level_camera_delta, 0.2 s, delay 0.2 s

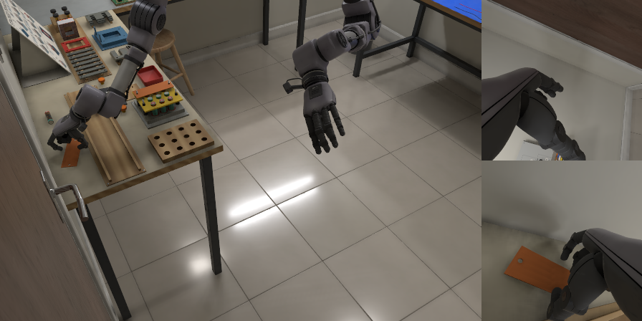R -589 968 1094, -2 100 0, -100 -2 2, 30, tips 15 16 109, 24 77 109, 5 43 74, -11 40 66, -27 38 59. L 192 699 804, 39 78 -49, 32 39 86, 96, tips 15 12 123, 26 -105 124, 5 -106 125, -16 -106 122, -40 -102 103. Base. Camera 1778, -1 69 73, 100 2 0

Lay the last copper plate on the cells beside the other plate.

R500513500500500500499t500500500i500500500m500500500r500500500l500500500 L500500500 B500500500
